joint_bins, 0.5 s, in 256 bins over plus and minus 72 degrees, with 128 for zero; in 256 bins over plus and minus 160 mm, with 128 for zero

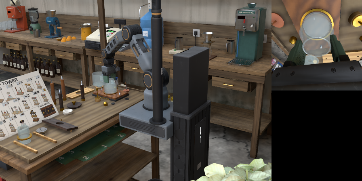R joints 18 37 90 0 53 -16, 546 -155 130, 1 0 -100, 3 100 0, 57. Torso joints 537. Base. Camera -904 1451 833, 57 -75 -34, -80 -60 -4

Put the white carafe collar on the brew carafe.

128 128 128 128 128 128 206 128 128 128 128
